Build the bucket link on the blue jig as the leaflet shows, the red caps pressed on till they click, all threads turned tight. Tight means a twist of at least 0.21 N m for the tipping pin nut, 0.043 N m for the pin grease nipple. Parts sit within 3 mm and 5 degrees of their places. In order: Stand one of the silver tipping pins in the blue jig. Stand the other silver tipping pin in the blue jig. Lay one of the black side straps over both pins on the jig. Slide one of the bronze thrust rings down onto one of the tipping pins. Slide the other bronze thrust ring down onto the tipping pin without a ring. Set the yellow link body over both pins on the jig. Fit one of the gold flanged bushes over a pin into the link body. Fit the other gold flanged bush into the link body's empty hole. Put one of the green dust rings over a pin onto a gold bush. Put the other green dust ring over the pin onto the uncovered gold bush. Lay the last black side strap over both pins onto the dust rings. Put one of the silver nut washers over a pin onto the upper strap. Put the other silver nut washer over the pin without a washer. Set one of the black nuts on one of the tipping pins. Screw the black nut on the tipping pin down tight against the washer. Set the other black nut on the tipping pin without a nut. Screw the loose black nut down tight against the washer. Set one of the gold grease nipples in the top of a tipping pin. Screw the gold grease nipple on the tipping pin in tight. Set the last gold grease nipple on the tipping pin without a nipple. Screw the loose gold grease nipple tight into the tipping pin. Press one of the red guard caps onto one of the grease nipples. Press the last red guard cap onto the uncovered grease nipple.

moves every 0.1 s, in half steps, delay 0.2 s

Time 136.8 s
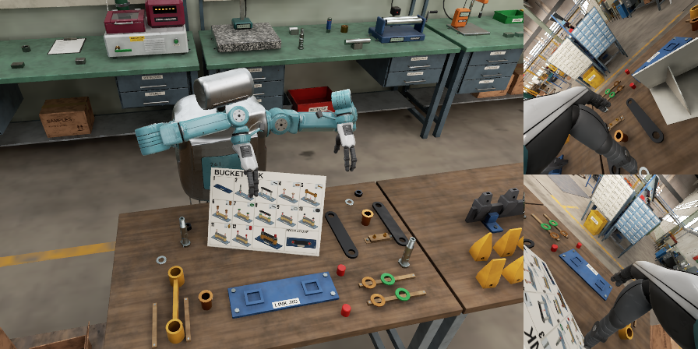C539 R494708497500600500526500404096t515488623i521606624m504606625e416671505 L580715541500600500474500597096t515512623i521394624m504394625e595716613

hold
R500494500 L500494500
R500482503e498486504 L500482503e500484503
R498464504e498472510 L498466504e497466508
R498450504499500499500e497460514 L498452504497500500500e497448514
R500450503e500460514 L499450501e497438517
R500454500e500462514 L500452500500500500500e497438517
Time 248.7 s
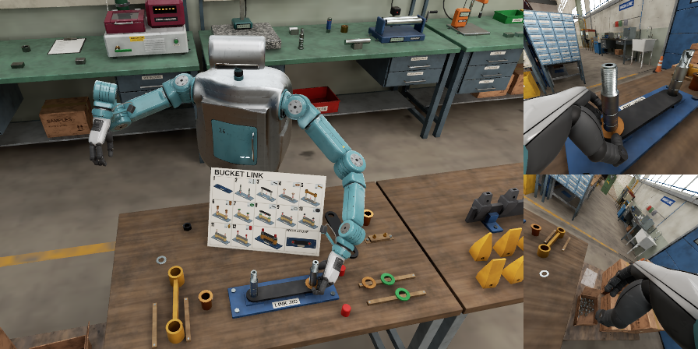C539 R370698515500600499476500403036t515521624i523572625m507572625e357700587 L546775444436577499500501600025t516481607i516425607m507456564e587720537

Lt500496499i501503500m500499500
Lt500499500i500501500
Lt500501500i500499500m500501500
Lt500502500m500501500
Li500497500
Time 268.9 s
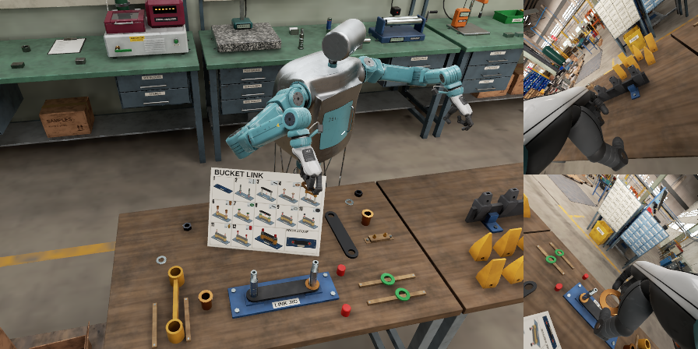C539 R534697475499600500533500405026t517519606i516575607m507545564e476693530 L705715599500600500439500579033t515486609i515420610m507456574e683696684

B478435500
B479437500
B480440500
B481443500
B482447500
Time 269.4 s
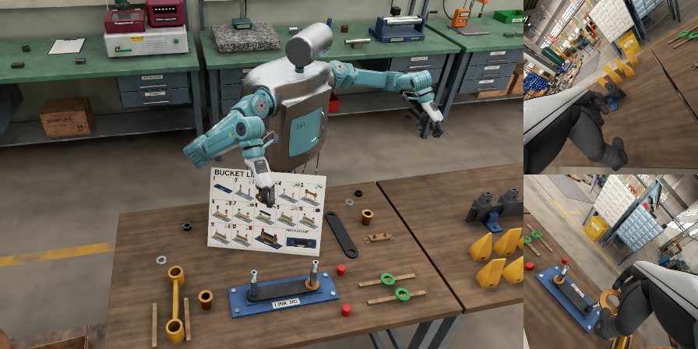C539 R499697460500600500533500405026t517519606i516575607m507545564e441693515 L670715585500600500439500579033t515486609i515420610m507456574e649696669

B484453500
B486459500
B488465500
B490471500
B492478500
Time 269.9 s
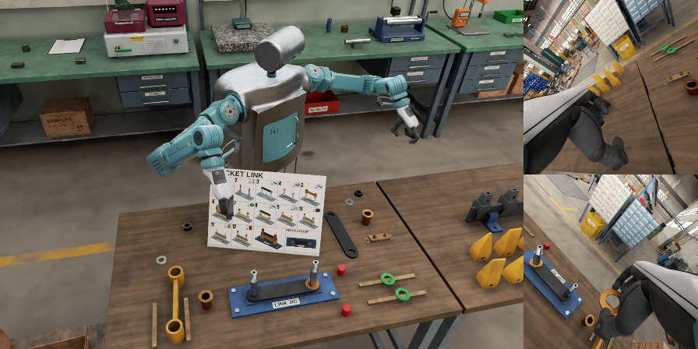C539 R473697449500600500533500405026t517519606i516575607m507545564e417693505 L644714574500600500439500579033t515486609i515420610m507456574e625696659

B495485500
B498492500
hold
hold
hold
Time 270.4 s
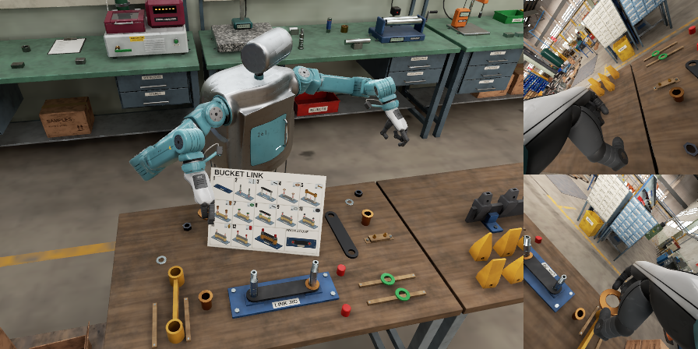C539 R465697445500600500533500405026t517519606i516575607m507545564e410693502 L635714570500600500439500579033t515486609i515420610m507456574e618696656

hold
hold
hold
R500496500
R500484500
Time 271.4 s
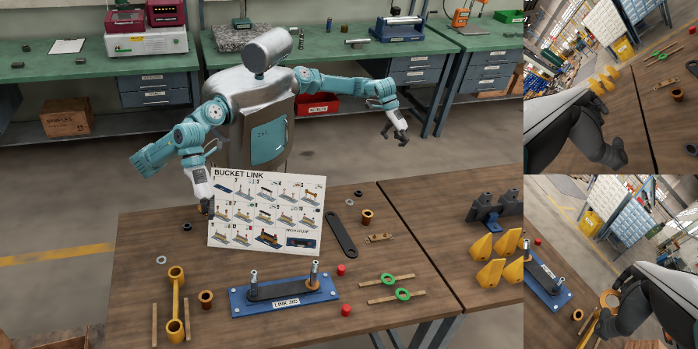C539 R465689445502600500533500405026t517519606i516575607m507545564e413688499 L636715570500600500439500579033t515486609i515420610m507456574e618696656

R537582478509504469500e480538519
R539594477511502468500
R536598477511504468500
R536598477509504469500
R536598477509504469500
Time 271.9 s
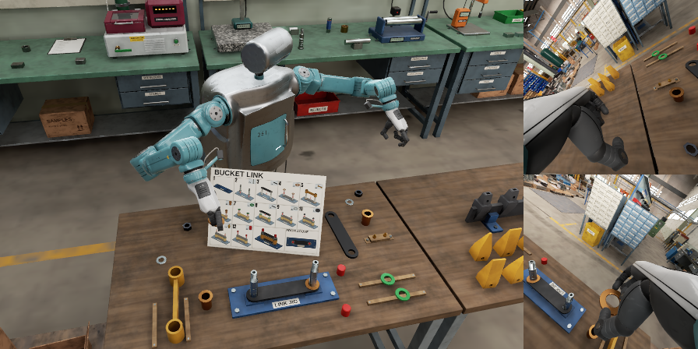C539 R475704440526596508530500405026t517519606i516575607m507545564e411699502 L636715570500600500439500579033t515486609i515420610m507456574e618696656

R537598478509504469500
R536594480508504470500
R533586480508504473500
R527574482506504478500
R521560488505502482500
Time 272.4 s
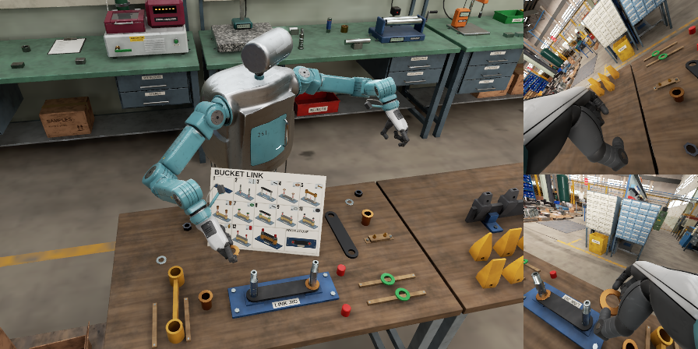C539 R485729434551585514527500404026t517519606i516575607m507545564e418719507 L636715570500600500439500579033t515486609i515420610m507456574e618696656

R517542492502502487500
R511526495503502492500
R506512497502500496500
hold
R500500500
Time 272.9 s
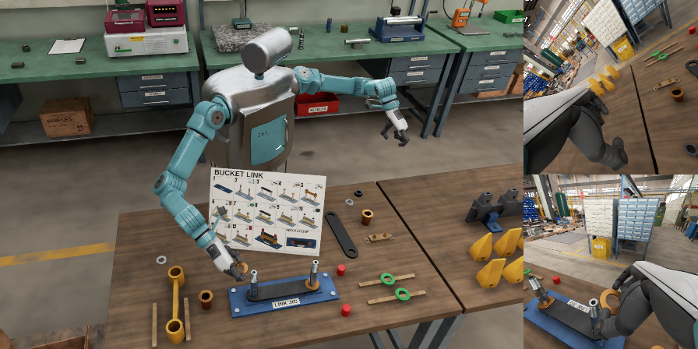C539 R491740431562577516525500403026t517519606i516575607m507545564e423725509 L636715570500600500439500579033t515486609i515420610m507456574e618696656

hold
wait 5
R501498501e490490498
Re475474494
R500500500e465462492
Re466456491
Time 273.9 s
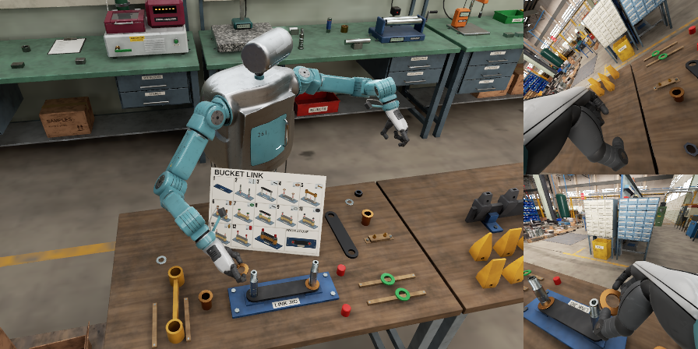C539 R491740432562577516525500403026t517519606i516575607m507545564e420723509 L636715570500600500439500579033t515486609i515420610m507456574e618696656

Re475462494
hold
hold
hold
hold
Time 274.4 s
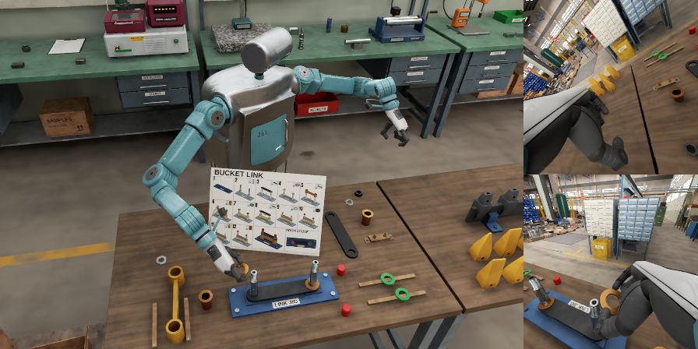C539 R491741432562576516525500403026t517519606i516575607m507545564e415716507 L636715570500600500439500579033t515486609i515420610m507456574e618696656

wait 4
R511502503
R524506508501500501500
R538510514
R544514514
R535522511499500501500
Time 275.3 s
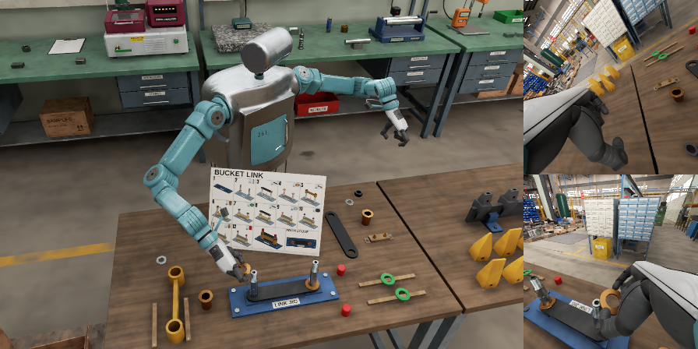C539 R494741432562577517525500403026t517519606i516575607m507545564e417717507 L636715570500600500439500579033t515486609i515420610m507456574e618696656

R520530506
R507536504
R501538501
R500532500
R500524500
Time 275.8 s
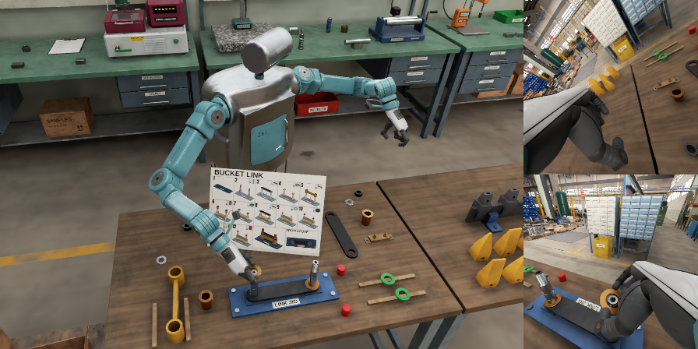C539 R500749434561577516525500403026t517519606i516575607m507545564e420721508 L636715570500600500439500579033t515486609i515420610m507456574e618696656

R499514499
hold
hold
hold
R503502500
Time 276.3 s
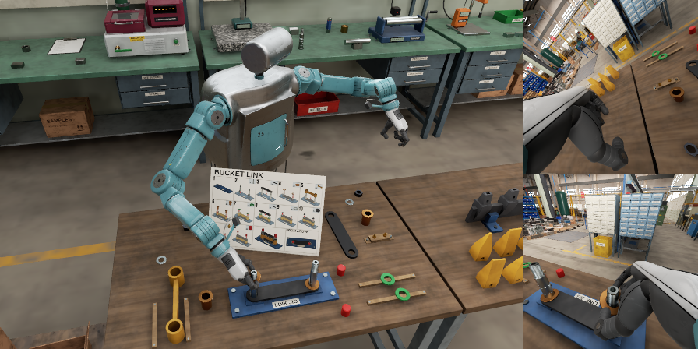C539 R500753434561577516525500403026t517519606i516575607m507545564e421723508 L636715570500600500439500579033t515486609i515420610m507456574e618696656

R503506500
R503508500
R503506503
R500502506
R497500506
R494500503
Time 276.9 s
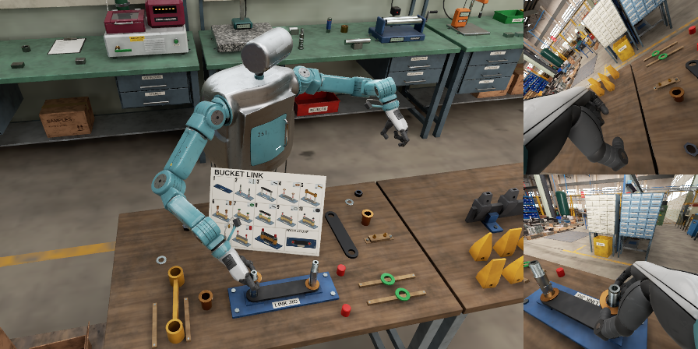C539 R501754435561577516525500403026t516519606i516575607m507545564e421723509 L636715570500600500439500579033t515486609i515420610m507456574e618696656

R494502500
R494502497
R496502496
R500502494
R502500496
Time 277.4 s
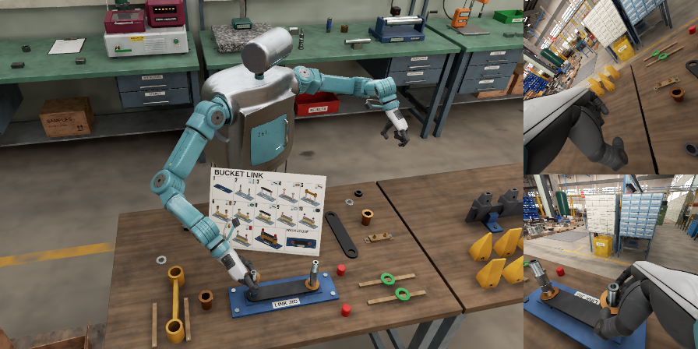C539 R500755435561577516525500403026t517519606i516575607m507545564e421723509 L636715570500600500439500579033t515486609i515420610m507456574e618696656

R503500497
R506500500
R506502503
R503502506
R500500506
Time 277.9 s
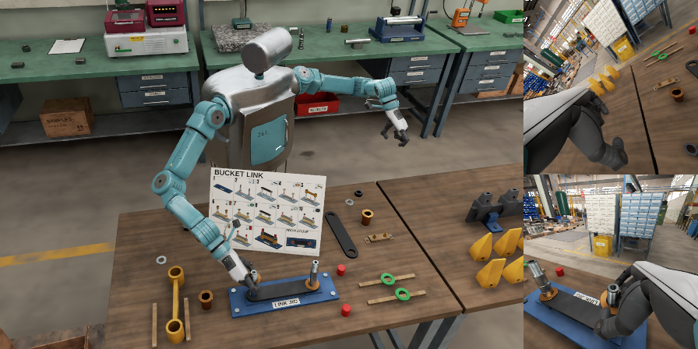C539 R501755434561577516525500403026t516519606i516575607m507545564e422723508 L636715570500600500439500579033t515486609i515420610m507456574e618696656

R497500506i500497500
R494500503t501503499
R494502500
R494504497
R496504496
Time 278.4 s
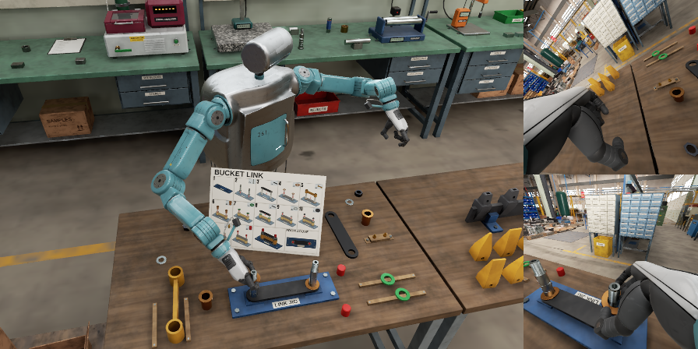C539 R500755435561577516525500403025t517521606i516575608m507545564e421723509 L636715570500600500439500579033t515486609i515420610m507456574e618696656

R499504496
R502502496
R503502497
R504502499t499502499
R504502502m500500501
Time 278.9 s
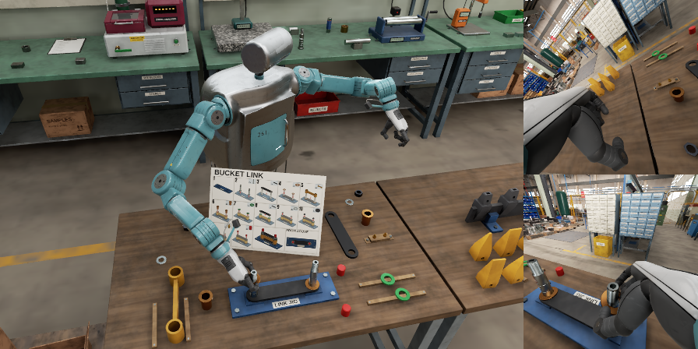C539 R500755434561577516525500403025t518520606i516575608m507545564e422724508 L636715570500600500439500579033t515486609i515420610m507456574e618696656

R503502503
R500504503i501496499
R499504501t499502500
R499506501t499501500i500497499m500499501
R497508500m500499502
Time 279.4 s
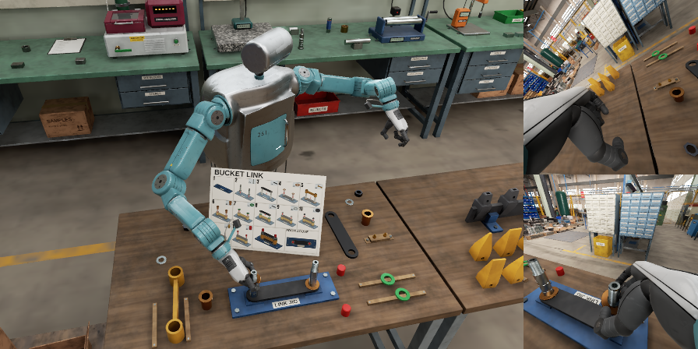C539 R501756435561577516525500403025t517520606i517575608m506545565e422724509 L636715570500600500439500579033t515486609i515420610m507456574e618696656

hold
hold
R499496501t499502499i500496499
R499488501m500500499
R499482501
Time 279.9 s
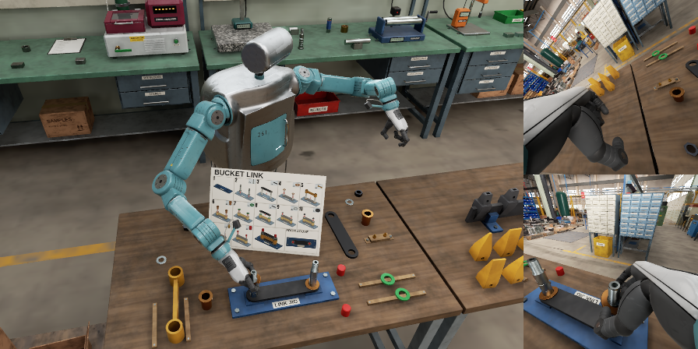C539 R501756434561577516525500403024t517520606i516575608m506544567e422724509 L636715570500600500439500579033t515486609i515420610m507456574e618696656

R500480500t500502500m500500498
R503488500t500501500i500497499m500500499
R506496500m500500501
R504504499m500500502
R503506500
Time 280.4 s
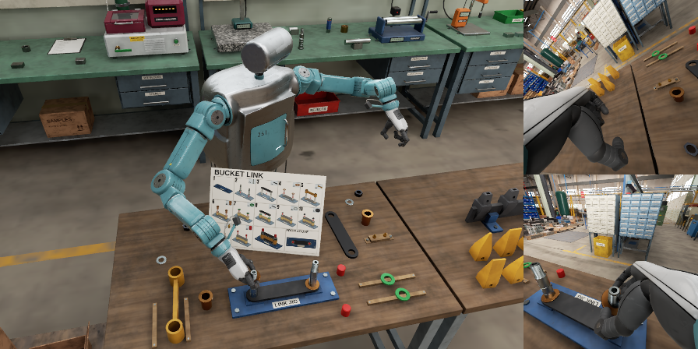C539 R501753435561577516525500403024t516520606i516575608m507544565e421723508 L636715570500600500439500579033t515486609i515420610m507456574e618696656

R501508501
R500508500t500502499i500497499
Rt500503499i500496499m500500499
R499500496
R496498496m500501498
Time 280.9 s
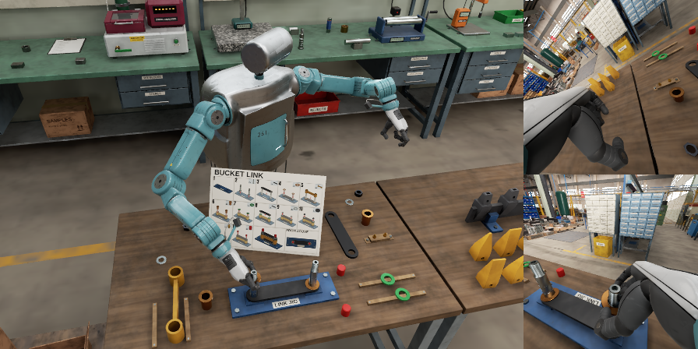C539 R501755434561577516525500403024t516520606i516574608m506544566e422723508 L636715570500600500439500579033t515486609i515420610m507456574e618696656

R493500498
R494502503m500500498
R496502504
R498502504
R498500504
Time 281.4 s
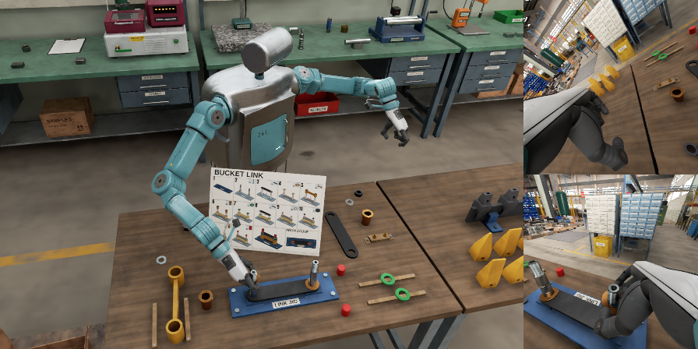C539 R500755434561577516525500403024t517520606i516574608m507544564e421723509 L636715570500600500439500579033t515486609i515420610m507456574e618696656

R501500504
R504502502
R506502500
R503504497t500502500
R502502496t500501500i500498499m500500501
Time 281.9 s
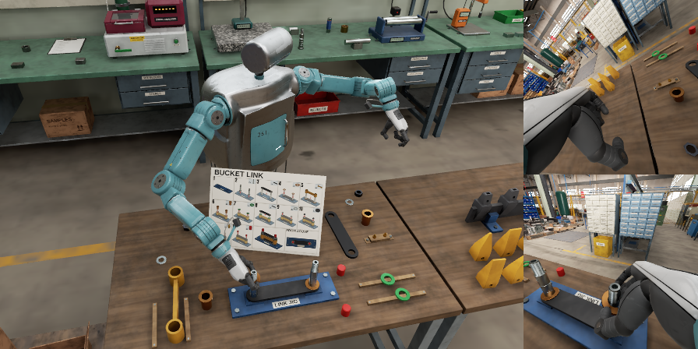C539 R501755435561577516525500403024t516520606i516574608m507544563e421724509 L636715570500600500439500579033t515486609i515420610m507456574e618696656

R499500496m500500503
R496500496
R494500497m500500503
R494500500
R494502503
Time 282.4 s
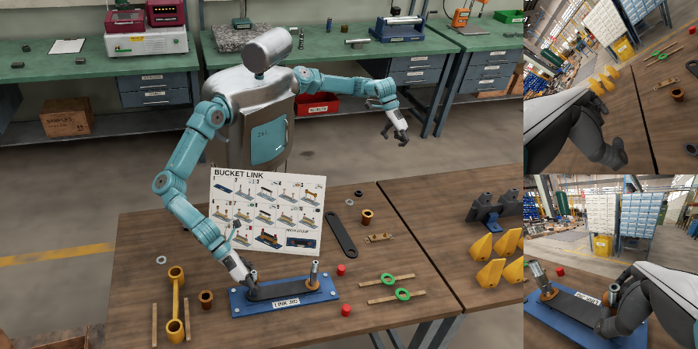C539 R501755434561577516525500403024t517520606i516574607m507544566e422724508 L636715570500600500439500579033t515486609i515420610m507456574e618696656

R496502504
R498502507t500502499i501497499
R503502506m500500499
R504502504t500503499i501496499m500500498
R506504500m500500497
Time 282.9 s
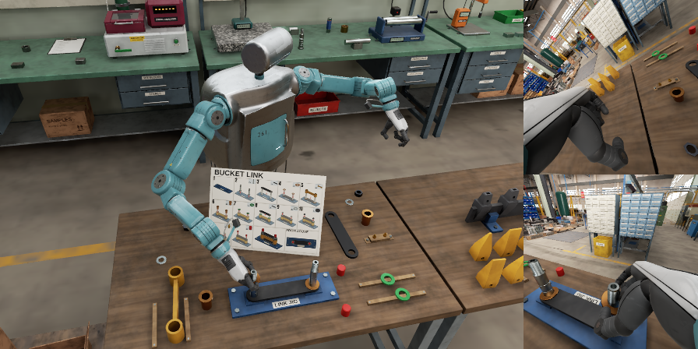C539 R500755435561577516525500403024t517520606i517575607m506544567e421724509 L636715570500600500439500579033t515486609i515420610m507456574e618696656

R504506499
R501506499
R500506500
R497508500t500502500
Ri500496500
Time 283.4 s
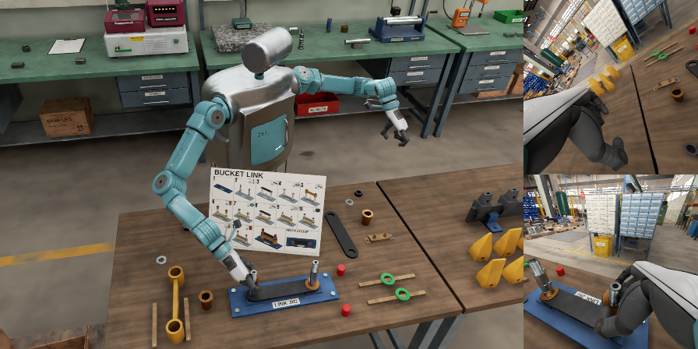C539 R501756434561577516525500403024t517521606i517574607m507544564e422724509 L636715570500600500439500579033t515486609i515420610m507456574e618696656

R497508500
Rm500501499
hold
hold
R500500500500500500500
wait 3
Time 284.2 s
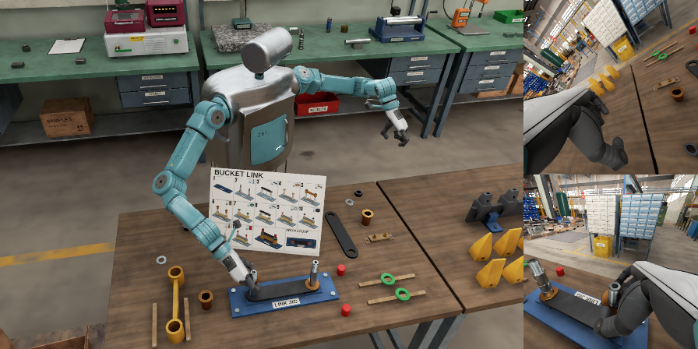C539 R501756434562577516525499403024t517520606i517574608m506545564e422724509 L636715570500600500439500579033t515486609i515420610m507456574e618696656

R500500500
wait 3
Ri500498499
Rt500501500i500499500
Rt500499500i500501500
Rt500498500i500501500
Rt499497500i500502500
Ri500503500
Rt499494504i499507504m500499502
Rt499490511i498511512m500499505
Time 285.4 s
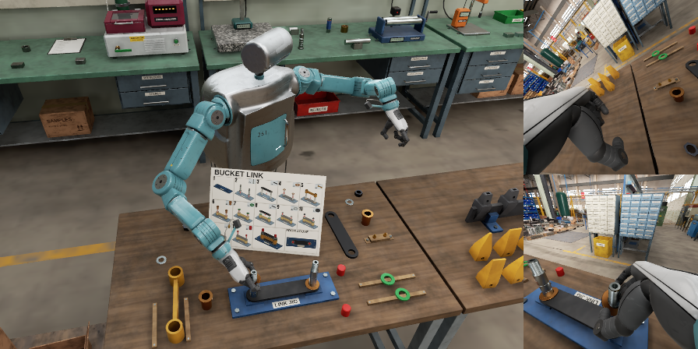C539 R501756434562577516525499403028t516518606i517576608m506545564e422724509 L636715570500600500439500579033t515486609i515420610m507456574e618696656

Rt499489513i499507511m500498507
Rt499493509i500503507m500499507
Rt499497504i500501503m500500503
Ri500502502m500500503
Rm500500504
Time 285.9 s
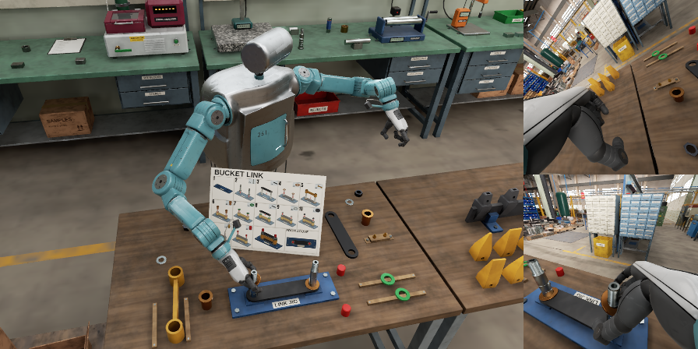C539 R501756434562577516525499403044t515506620i515586620m506543571e422724509 L636715570500600500439500579033t515486609i515420610m507456574e618696656

R500498500m500501504
R499494501503500500500m499501505
R497486500
R499480499
R499478499t501500500
R499482499
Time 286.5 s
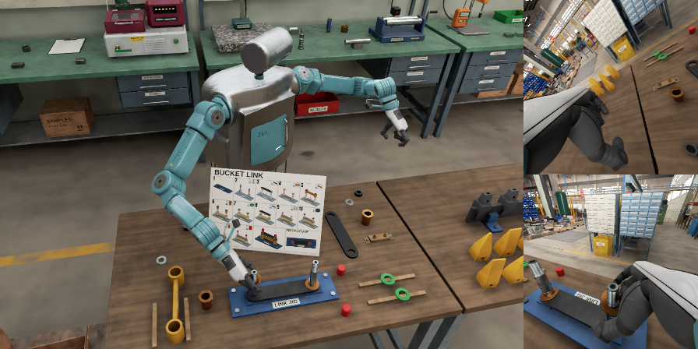C539 R500754434562577517525501403045t515506620i515588621m506544576e421723508 L636715570500600500439500579033t515486609i515420610m507456574e618696656

R499490499m501500500
Rm501500498
hold
hold
hold
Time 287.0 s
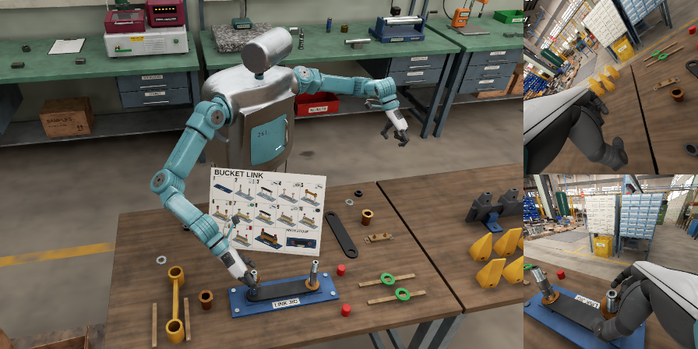C539 R500751434562577517525501403045t515506620i515588621m506544575e421722508 L636715570500600500439500579033t515486609i515420610m507456574e618696656

R499502499502500493500t500502497i500496495
R497506500503500483500t500505495i500496497
R496510498505500476500t500505499i500496500m500500498
R493514498506500472500t500501498i500499497m500500499
R493514498508500470500t500501500i500499499
R496516498508500470500t500503499i500497499m500500498
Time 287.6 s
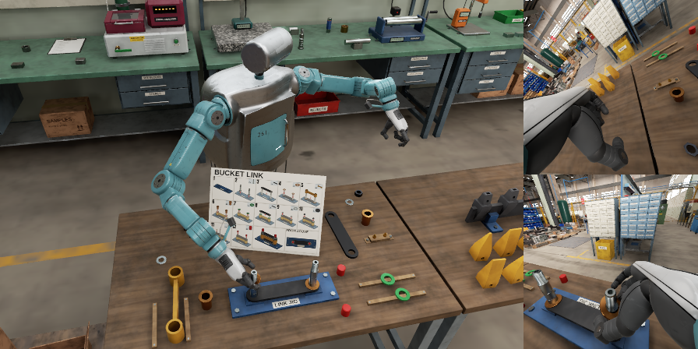C539 R500752434571568518525500403038t515511617i515584619m506544574e421726511 L636715570500600500439500579033t515486609i515420610m507456574e618696656

R499514499506500475500t500500497i500501498m500500501
R500514500503500483500t500501500i500499499m500500501
R503512500503500492500t500503500i500497499m500500498
R504512502t500499499i500501499m500500501
R503508500500500500500m500500501
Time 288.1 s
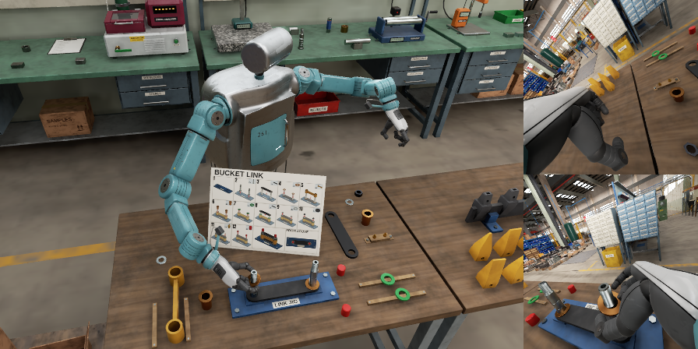C539 R499755434584551521525499403036t516512616i515582616m506544574e426732514 L636715570500600500439500579033t515486609i515420610m507456574e618696656

hold
hold
Rt500502496i500498496
Rt500504493i500495492
Rt500504493
Rt501504496i501496497
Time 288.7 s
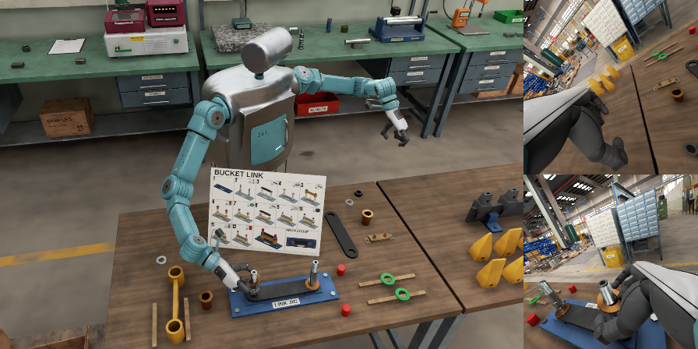C539 R500756434584550521525499403035t516512612i515581613m506544574e427732514 L636715570500600500439500579033t515486609i515420610m507456574e618696656

Rt501505498i501496499
Rt501505499i501495500
Rt499499500i500495500
Rt500502500i500499500m500500499
Rt499504500i500497499m500500497
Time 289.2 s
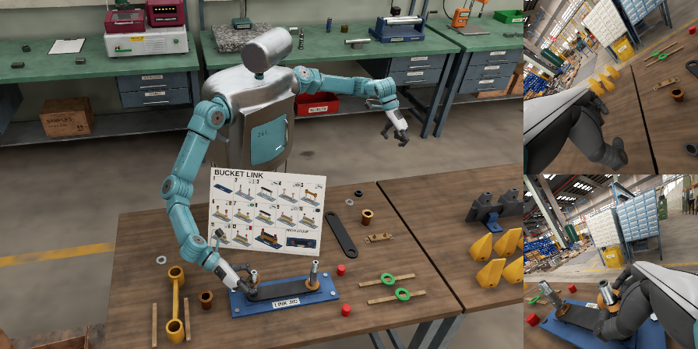C539 R500756434584550521525499403027t517518606i517575608m506544574e427732514 L636715570500600500439500579033t515486609i515420610m507456574e618696656

Rt500505499i500498499
Rt500505499i501496499m500500497
Rm500500497
Rm500500497
Ri500496499m500500497
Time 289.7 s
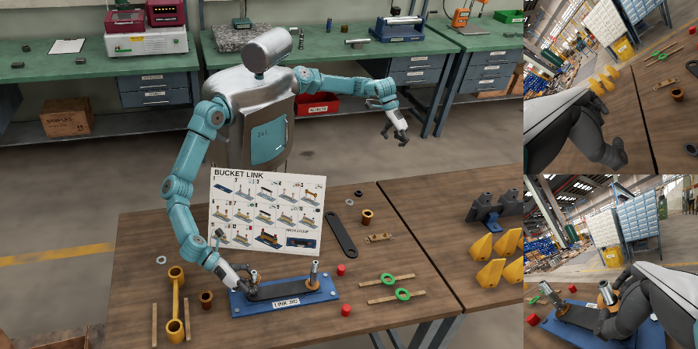C539 R500756434584550522525499403026t517518607i517575608m507544571e426732514 L636715570500600500439500579033t515486609i515420610m507456574e618696656

hold
Rm500500497
R501500501498500504500
R501496501497500511500
R503492500495500518500m500501498
R503488500494500525500
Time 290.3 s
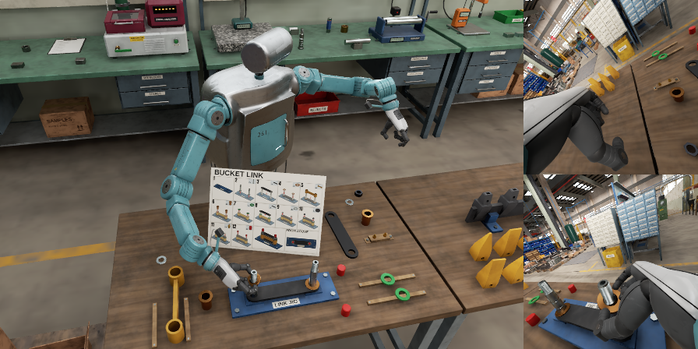C539 R500756434583552521525499403026t517518607i516575608m507544566e425731513 L636715570500600500439500579033t515486609i515420610m507456574e618696656

R503484500491500531500
R503484500491500531500
R503482500492500527500
R500476500495500518500
R500468500
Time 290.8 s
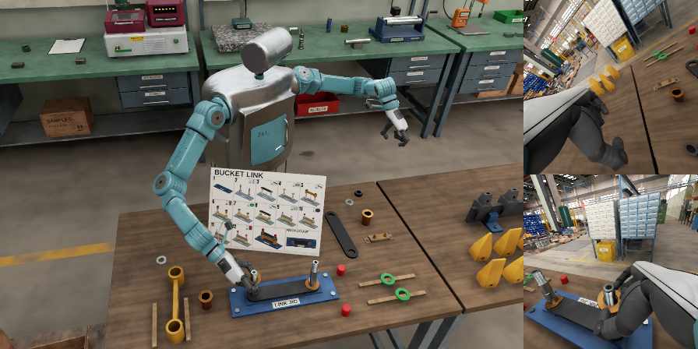C539 R500754434567572517525499403027t516518607i516575608m507545564e421724509 L636715570500600500439500579033t515486609i515420610m507456574e618696656

R500464500500500503500
R500464500
R500470500
R500480500
R500490500
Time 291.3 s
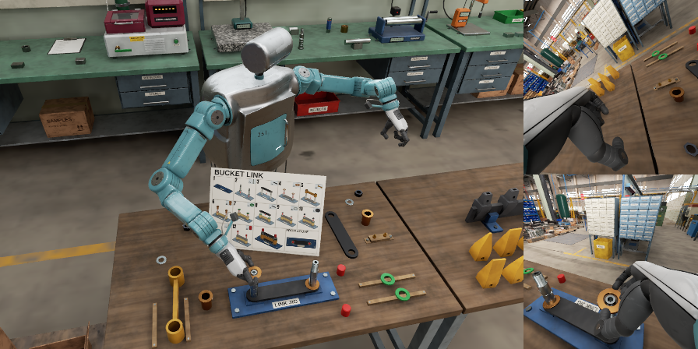C539 R500746434563576516525500403027t516518607i516575608m507545564e419719507 L636715570500600500439500579033t515486609i515420610m507456574e618696656

hold
hold
hold
R489498497
R478494494
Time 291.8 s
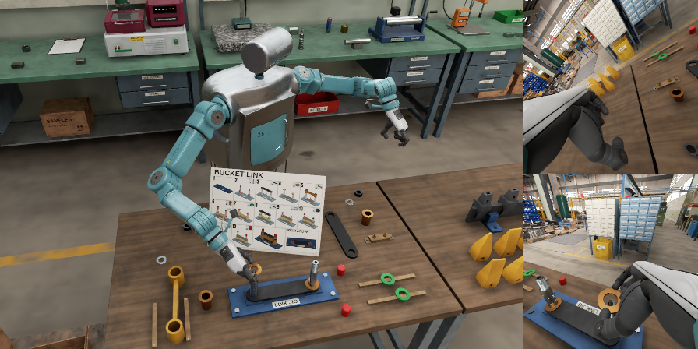C539 R500744434563576516525500403027t516518607i516575608m507545564e419719507 L636715570500600500439500579033t515486609i515420610m507456574e618696656

R465488489
R459486489499500501500
R465490492
R478494494
R487496495
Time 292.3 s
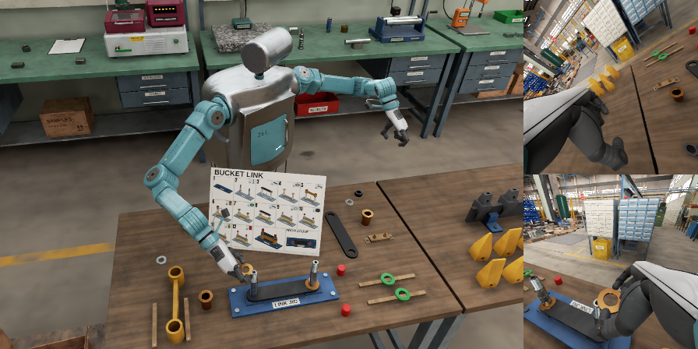C539 R491741432563576516525499403027t516518607i516575608m507545564e415716508 L636715570500600500439500579033t515486609i515420610m507456574e618696656

hold
hold
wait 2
R513502505
R525506506501500501500
R538512511
